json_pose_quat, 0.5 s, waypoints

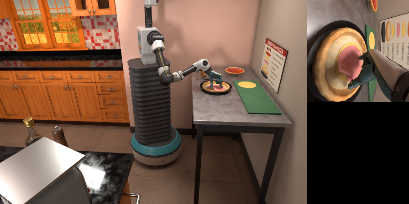R 425 -459 32, 3 -54 -84, 97 23 -11, 64, tips 15 -8 124, 13 97 126, 6 43 74, -10 41 66, -21 39 60. Base. Camera -413 -1879 740, 19 87 -46, 97 -24 -5
{"arm": {"position": [0.425, -0.459, 0.032], "rotation": [0.181, 0.584, 0.762, -0.213], "gripper": 0.064, "thumb": [0.015, -0.008, 0.124], "index": [0.013, 0.097, 0.126], "middle": [0.006, 0.043, 0.074], "ring": [-0.010, 0.041, 0.066], "little": [-0.021, 0.039, 0.060]}, "base": [0.000, 0.000, 0.000]}

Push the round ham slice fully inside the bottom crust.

{"arm": {"position": [0.437, -0.446, 0.030], "rotation": [0.178, 0.583, 0.763, -0.215], "gripper": 0.065, "index": [0.018, 0.106, 0.123], "little": [-0.021, 0.039, 0.059]}, "base": [0.000, 0.000, 0.001]}
